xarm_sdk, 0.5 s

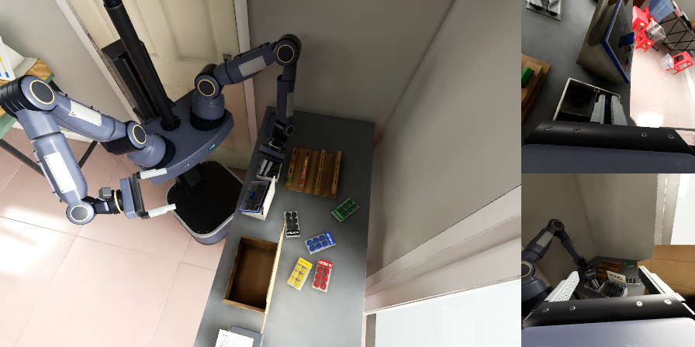R 385 -220 393, 39 91 -16, 90 -41 -12, 110. L 393 160 31, 14 -73 -67, -72 -53 44, 11. Base. Camera 869 -263 1131, -38 32 -87, 70 71 -4
right.set_servo_cartesian([385.2, -219.8, 393.4, -144.3, -78.5, 30.3])
right.set_gripper_position(850)
left.set_servo_cartesian([393.0, 160.2, 31.3, 146.5, -37.1, -31.8])
left.set_gripper_position(82)
base.move(0.0, 0.0, 0.0)

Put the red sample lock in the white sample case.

right.set_servo_cartesian([385.2, -219.7, 393.4, -144.4, -78.6, 30.4])
left.set_servo_cartesian([395.3, 162.2, 37.5, 146.7, -37.0, -32.0])
base.move(-0.1, -0.1, 0.0)
